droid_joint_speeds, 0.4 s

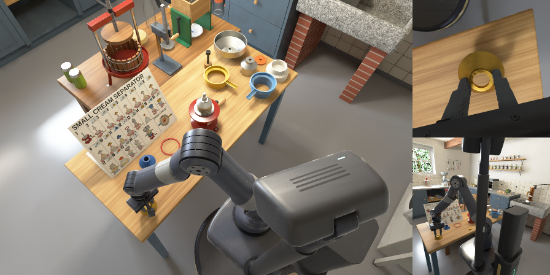R joints -35 38 97 1 44 34, 402 242 78, 0 1 -100, 1 100 1, 34. Torso joints 481. Base. Camera 17 348 1155, 33 -39 -86, -76 -65 1

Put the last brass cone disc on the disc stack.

[0.53, -0.31, 0.13, -0.02, 0.18, -0.51, 0.81, 0.000, 0.000, 0.000, 0.000]
